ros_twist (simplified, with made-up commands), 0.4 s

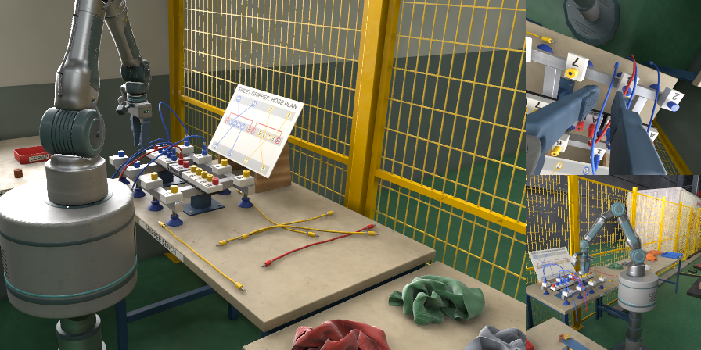R 292 371 1064, 2 4 -100, -22 98 3, 24. Base. Camera -146 -1365 1599, 44 83 -34, 89 -46 4

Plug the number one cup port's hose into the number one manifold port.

twist: {linear: {x: -0.011, y: -0.006, z: -0.006}, angular: {x: -0.05, y: -0.04, z: -0.09}}
gripper: {position: 0.024}
cmd_vel: {linear: {x: 0.000, y: 0.000}, angular: {z: 0.000}}
